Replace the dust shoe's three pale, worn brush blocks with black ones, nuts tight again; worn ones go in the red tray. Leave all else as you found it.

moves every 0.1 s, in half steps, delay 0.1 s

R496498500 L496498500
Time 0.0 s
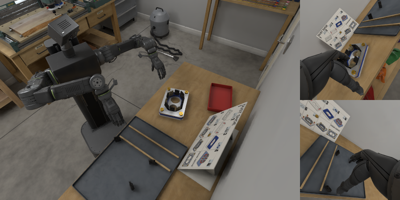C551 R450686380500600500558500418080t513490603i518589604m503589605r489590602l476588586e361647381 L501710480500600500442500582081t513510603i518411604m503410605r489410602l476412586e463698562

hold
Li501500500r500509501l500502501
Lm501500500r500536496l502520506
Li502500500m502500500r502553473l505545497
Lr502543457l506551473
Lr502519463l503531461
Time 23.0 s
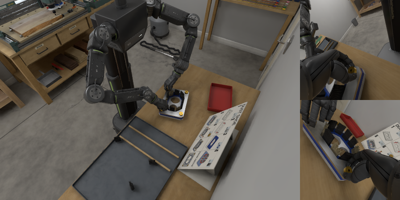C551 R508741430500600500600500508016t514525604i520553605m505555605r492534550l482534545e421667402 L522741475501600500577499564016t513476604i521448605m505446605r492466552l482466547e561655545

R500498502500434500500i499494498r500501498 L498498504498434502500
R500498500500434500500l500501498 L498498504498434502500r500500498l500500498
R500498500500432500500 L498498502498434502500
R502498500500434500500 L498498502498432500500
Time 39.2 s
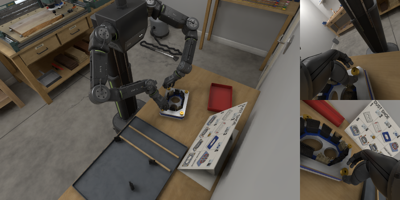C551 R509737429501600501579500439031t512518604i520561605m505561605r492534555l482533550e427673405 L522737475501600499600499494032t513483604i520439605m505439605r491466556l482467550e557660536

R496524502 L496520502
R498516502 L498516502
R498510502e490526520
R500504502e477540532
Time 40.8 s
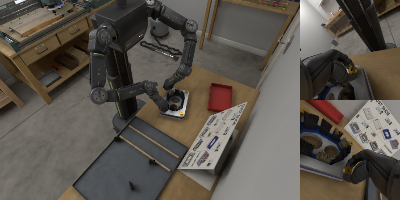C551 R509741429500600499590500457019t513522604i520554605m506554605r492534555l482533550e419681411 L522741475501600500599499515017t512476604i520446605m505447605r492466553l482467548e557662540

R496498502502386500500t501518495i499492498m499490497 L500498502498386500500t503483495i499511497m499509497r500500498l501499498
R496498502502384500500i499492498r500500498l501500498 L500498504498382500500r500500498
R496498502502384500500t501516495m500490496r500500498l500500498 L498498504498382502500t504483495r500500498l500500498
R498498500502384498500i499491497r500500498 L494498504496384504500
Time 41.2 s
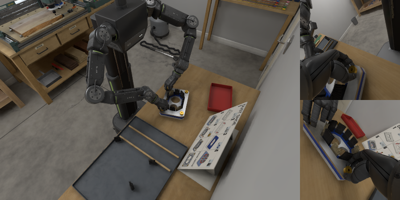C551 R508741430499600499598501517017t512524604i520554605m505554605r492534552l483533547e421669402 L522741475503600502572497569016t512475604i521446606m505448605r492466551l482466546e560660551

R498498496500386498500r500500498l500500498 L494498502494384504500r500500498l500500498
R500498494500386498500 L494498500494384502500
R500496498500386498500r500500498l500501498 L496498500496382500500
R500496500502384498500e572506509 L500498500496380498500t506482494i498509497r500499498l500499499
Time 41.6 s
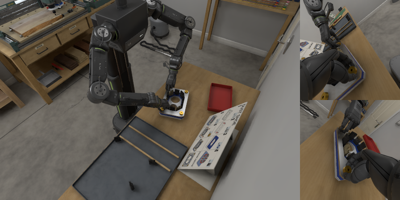C551 R508741429500600498571502570016t515525604i520555605m505553605r492534550l482533545e430661398 L522741475500600501520499598016t510476604i521447605m504448605r492466549l482466544e553672563

R500498502504382500500t498515496r500501498 L502498500496378498500
R500498502502380500500 L502498500496378498500e414590510
R500496502502392500500 L502498500498390498500
R498498502502416500500t499516495r500501499l500501499e574498517 L500498498498414498500
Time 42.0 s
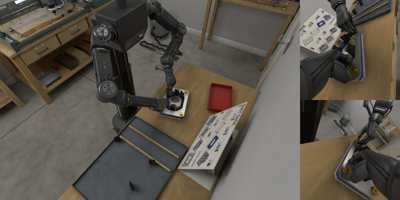C551 R508741429501600499518500598017t513524604i520554605m505553605r492534548l482534544e441663401 L522740476500600500460500592016t512476604i521447605m505449605r492465548l482465544e540686567

R498498500500444502500 L500498498498442498500
L498498498500468498500t505482494m500506498r500499499l500500499
R498498502t499514495i499493498m500493497r499501499 L498498500500484498500
Rt499511497i499495499m500494498
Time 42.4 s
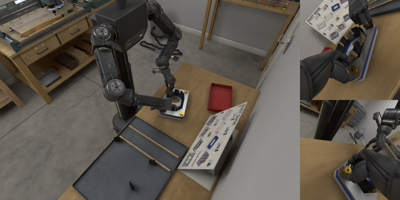C551 R508740429500600500494500600017t513524604i520554605m505553605r492535547l482535543e448662402 L522740475500600500438500579016t512477604i520447605m504449605r492465547l482465543e535690565

R498498502500498500500
hold
Ri499494498
hold
Rt499506498i499497499m500497499 Lt502490497i499505498m500503498
Rt500501500i500500501m500499500 Lt500499500i500501500m500501500
R498496500500504500500t500499500i500501500m500501500 L498496500500504500500t500501500i500499500m500499500
R498490500500508500500t500499500i500502500m500502500 L498490500500508500500t500501500i500498500m500498500
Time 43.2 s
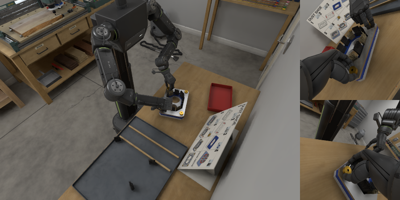C551 R508740429500600500493500600019t513522605i520555606m505553606r491536547l482535543e448662402 L522740475500600500438501578018t512478605i521446606m504449605r492464547l482465543e535690565

R498482500500518500500t500498500i500502500m500502500 L498482500500518500500t501501500i500498500m500497500
R498476502500532500500t500498500i500503500m500503500 L498476500500532500500t501502500i500497500m500497500
R498474502500558500500t500496500i500505500m500506500r500499502l500499502 L498474502500558500500t501506500i500494500m500492500r500501502l500501502
R498478502500594500500r500498505l500499503 L498478502500596500500t500504500r500501505l500501504e574426513
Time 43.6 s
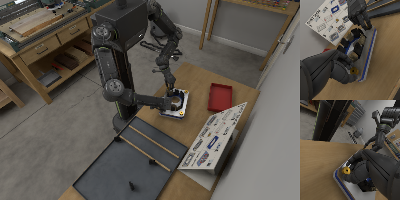C551 R508738429500600500504500600024t513520605i520558605m505557606r491536547l482535543e444660400 L522738475500600500446500584024t513480605i521443605m504445605r492465547l482465543e538687566

R498482502500622500500t500498500r500500504l501498503e414474476 L498482504500622500500t500501500i499497500m501495500r500501505l500501503e592402504
R498486500500632498500r500500502l501499504e418468478 L500486504500632500500l501502503
R498488502502630498500r500500502e430472483 L500488504500630502500r500500502l501501503
R498490506504626496500l500500503e426506499 L502490504500626502500r500500502l501500503
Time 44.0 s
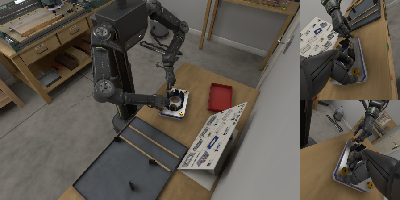C551 R508736429498600497560503580031t513518605i520561605m505561606r491535551l482533547e431656397 L521736475501600501505499600031t513483605i520439605m505439605r492466552l482468547e552673565

R498492510504622494500r500500502e418554522 L504492502500622502500e565392421
R500494508504626494500r500500502e421584542 L508494502500624502500r500500502e542418415
R500496502500638494500 L506496500500634502500l500500501
R502500496498652494500r500500501 L502500498498648502500
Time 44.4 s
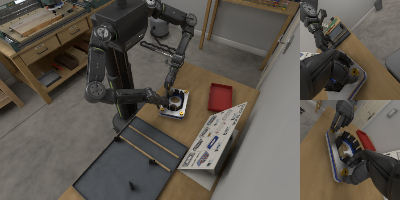C551 R508735430498600500596502527031t513517605i520561605m505561606r491534554l482533550e420665401 L522736476502600501566498575031t513482605i520439605m505439605r492466555l483467549e560659553

R504506494496662494500r500500501 L498504496498658504500
R504510494496658494500e520612582 L496508496500652506500e476514380
R500516496496616494500 L496514498500612506500
R498522498496570496500 L496520500
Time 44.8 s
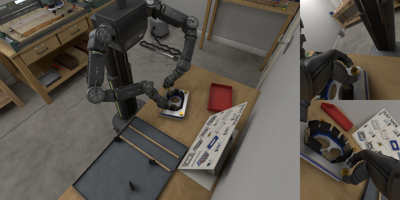C551 R508737430499600502586502450031t513517605i520561605m505561606r491534555l482533550e420681412 L522737476502600499600498506031t513482605i520439605m505439605r492466555l482467550e557661538

R498522500 L496520502500530502500
R498518502t500504500i500496500m500496500 L496518502t500496500i500504500m500504500
Rt500506500i500495500m500494500 L498510502t500494500i500505500m500505500
R498506502i500494500m500494500 Li500505500m500505500
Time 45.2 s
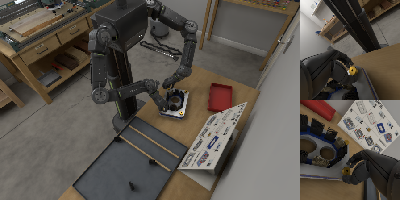C551 R508740429501600500574500433027t513519605i520559606m505559606r491534555l482533550e421685415 L522740475500600499599500487027t513481605i520441605m505441605r492466555l482467550e556662534

Rt500505500i500494500m500494500 Lt500495500i500506500m500505500
R498500502500496500500t500499500i500494500m500494500 L500500502500496500500t499500500i500506500m500505500
R498500502500484500500t500501499i500499499m500498499 L500500502500484500500t500498499i500502499m500501499
R498500502500468500500t501509498i499496499m500496498r500500499 L500500502500466500500t501491497i499504498m500503498r500500499l500500499
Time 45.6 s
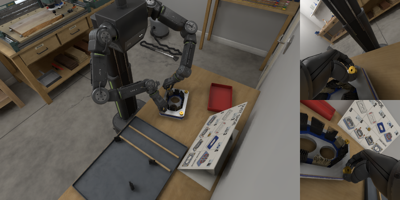C551 R508740429501600500574500433020t513521605i520554606m505554606r491534555l482533550e421685415 L521740475500600499599500487020t513478605i520446606m506445606r492466555l482467550e556663534

R498500502500440500500t501516495i499493497m500494496r500500498l501500498 L500500502500438500500t502484495i499507497m499506497r500500497l500500498
R498498502500414500500t501518494i499491497m500492496 L500498502500414500500t502482494i499509497m499509496e517492564
R498498502500396500500r500500498 L500498502500396500500t502483495m500508497r500500498l501500498
R498498502500388500500t502517495i498490497m500492497r500500498l501500498 L500498502498388500500r500500498l501500498
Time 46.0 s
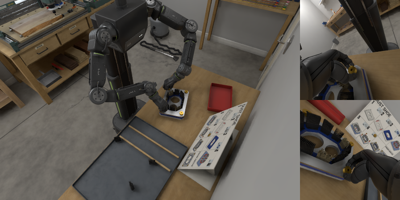C551 R508741429500600500592500460017t513524604i520554605m505553605r491534553l482533548e418678409 L522740475501600500598499519017t512476604i520446605m505446605r492466553l482467548e558662543

R498498504500384500500r500500498 L500498502498384500500t503484495r500500498
R498498504502384500500m500491497r500500498l500500498e543410443 L500498504498384502500i498509497r500500498l500500498
R498498502502384498500 L496498502496384504500
R500498498502388498500r500500498l500500498 L494498502494386504500r500500498l500500498
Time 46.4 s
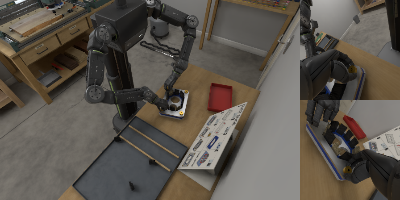C551 R508741430499600500598501521017t511524604i520554605m505553605r492534551l482533546e423665400 L522741475502600502569497572017t513475604i521446605m506446605r492466550l483467546e559661553

R500498494500388498500 L494498500494384502500
R502498496500388498500 L498496500496382500500
R500498498500384498500m500493497r500501498l500501499 L500496500496380498500t505483495i499507498r499499498l500499499
R500498502502382498500 L502498498496380498500
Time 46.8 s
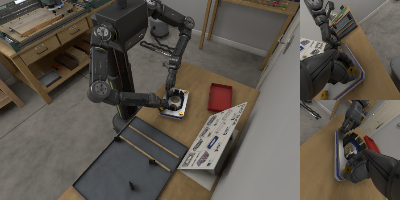C551 R508741429499600499569501572016t515525604i520555605m505552605r492534549l482533544e432659398 L521740476500600501517499599017t510476604i520447605m506446605r492466549l482467544e550675565

R500498502502380500500 L502498498496380498500
R500498502502386500500e588512522 L502498500498386498500e418584496
R500498502502408502500t499516495r500501499l500501499 L502498500498406498500t505483495i498508498r500499499l500499499
R498498502502436502500 L502498500498432498500
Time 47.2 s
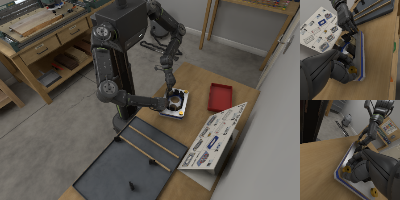C551 R508740429501600499515501599016t515525604i520555605m505552605r492535548l482534544e444662401 L521740476499600500457500590017t512476604i521446605m506447605r491465547l482466543e538688567

R498498502500462502500
L500498500500480498500
hold
hold
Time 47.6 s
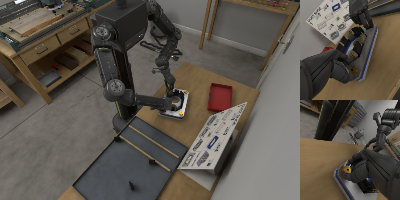C551 R508740429501600500494500600016t514524604i520555605m505552605r492536547l482535543e447662402 L522740475500600499438501579017t513476604i520446605m506447605r491464547l482465543e534691565

hold
hold
Rt499512497i499492498m500495498 Lt502487496i499506498m499504498
R498498502500502500500t500503499i500498499m500499499 L500498500500502498500t501496499i500502499m500501499
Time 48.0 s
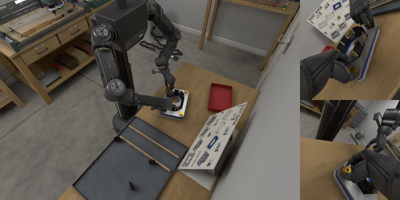C551 R508740429500600500493500600017t514524604i520555605m505552605r492536547l482535543e448662402 L522740475500600499437501578017t513476604i520446605m505447605r491464547l482465543e534691565

R498492502500506500500t500499500i500501500m500501500 L500492500500508498500t500501500i500499500m500499500
R498484500500514500500t500499500i500502500m500501500 L500486500500514500500t500501500i500499500m501499500
R498478500500526500500t500499500i500502500m500502500 L500478502500526500500t500501500i500498500m500498500
R498474500500544500500t500498500i500502500m500502500 L498474502500544500500t500501500i500497500m500497500
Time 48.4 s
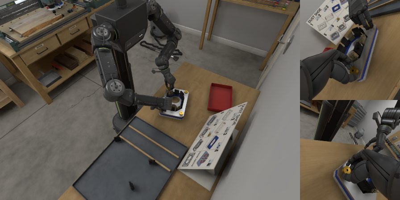C551 R508739429500600500499500600021t514522605i520557605m505554605r492536547l482535543e446661401 L522739475500600499442501582021t513479605i520445605m506446604r491464547l482465543e536690566

R498476502500580500500t500495500i500505500m500507500r500500501l500500501 L496476502502580500500t500504500i500494500m500494500r500500501l500500501e566436513
R498480502500614500500i500504500r500499503l500499503 L496480502502614500500t500503500r500501503l500501503e588408506
R498484502500632498500t499497500 L498484502502632500500m500496501r500502506l500502505
R496488502502634498500r500499505l501499504 L500486504500634502500t499501500l500501503
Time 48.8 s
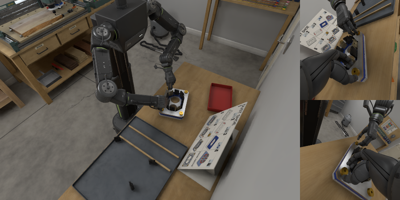C551 R508736429499600498547502588030t513518605i520561605m505561605r492535550l482534545e435658398 L521736475501600501489499599030t513482605i520439605m506440605r492466550l482466546e547679567

R496488506504630496500l500500503e426492493 L500488504498630502500r500500503
R498490510504626496500e420538516 L502492502498624502500r500499503l501500501
R498492510504624494500r500500502l500500501e421570534 L506494502498622502500r500500502
R500496506502634494500l500500501e431594551 L508498500500630502500r500500502l500500501
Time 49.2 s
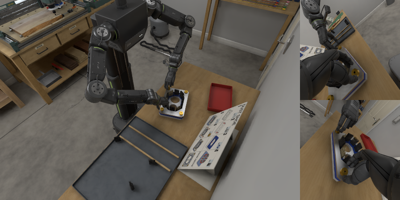C551 R507735430497600500592502540031t513517605i520561605m505561605r492534553l482534548e423661398 L521735476502600501555499584031t512482605i520439605m506439605r492466554l482467548e558663558

R502500498498648494500r500500502l501499502 L506500498500642502500l500500501
R504504496496658494500 L500504498500654504500r500500501l500500501
R504508494496662494500 L496506498500658506500l500500501
R502514494496630494500 L494512498500626506500l500500501
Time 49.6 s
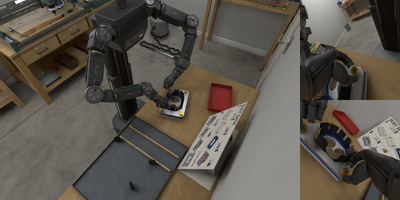C551 R508736430498600501593502465031t513517605i520561605m505561605r492534555l482533550e418677408 L522736476503600500597497522031t512483605i520439605m506439605r492466555l482467549e559660543

R498520498 L494518500500580504500
R496522500496540498500 L496520500
R498520502t500502500i500498500m500498500 L496520502t500498500i500501500m500502500
R498514502t500505500i500495500m500495500 Lt500495500i500505500m500505500
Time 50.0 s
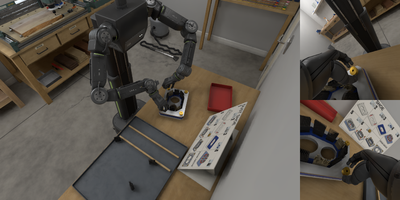C551 R508739429500600500575500434030t513518605i520561605m505561605r492534555l482533550e420685415 L521739475500600499599499488030t512482605i520439605m506440605r492466556l482467549e556663535

Rt500505500i500495500e506500498 Lt500495500m500505500
Rt500505500i500495500m500495500 Lt500495500i500505500m500506500
Rt500505500i500494500m500495500 L498500502500498500500t500495500i500505500m500506500
R498498500500490500500i500494500m500495500 L498500502500488500500t500501500i500505500m500501500
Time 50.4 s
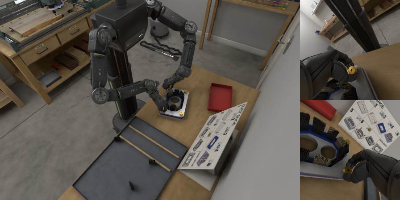C551 R508740429500600500575500434020t513523605i520555606m505555606r492534555l482533550e421685415 L521740475501600499599499488020t513478605i520445605m506445606r492466556l482467549e555663535

R498498502500474500500t500505499i499497499m500498499 L500500502500474500500t500498499i500501500m499502499
R498500502500448500500t501512496i499495498m500496497r500500498l500500498 L500500502500448500500t501490498i499503499m499505498r500500499e511496538
R498500502500420500500t501518493i498492496m500493496 L500500502500422500500t502483495i499505498m499508497r500500497l501500498
R500498502500400500500t501517494r500500497 L500498502500400500500t502486496i499506498
